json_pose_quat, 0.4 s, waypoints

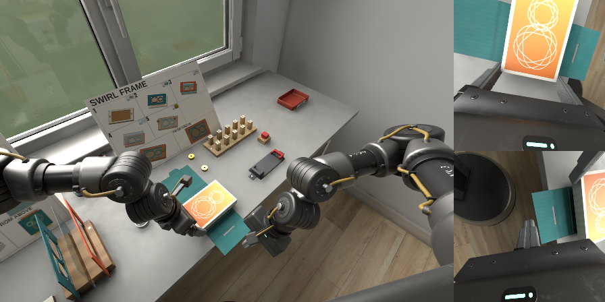R 323 -122 24, 8 44 -89, 82 48 31, 0. L 427 26 32, 19 -32 -93, -86 -51 0, 104. Base. Camera 127 -18 640, 66 -15 -74, -22 -97 0
{"right": {"position": [0.323, -0.122, 0.024], "rotation": [0.071, -0.463, -0.856, -0.218], "gripper": 0.000}, "left": {"position": [0.427, 0.026, 0.032], "rotation": [0.094, 0.852, -0.487, 0.167], "gripper": 0.104}, "base": [0.000, 0.000, 0.000]}

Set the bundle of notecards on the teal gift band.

{"left": {"position": [0.427, 0.026, 0.026], "rotation": [0.095, 0.851, -0.490, 0.166], "gripper": 0.092}}
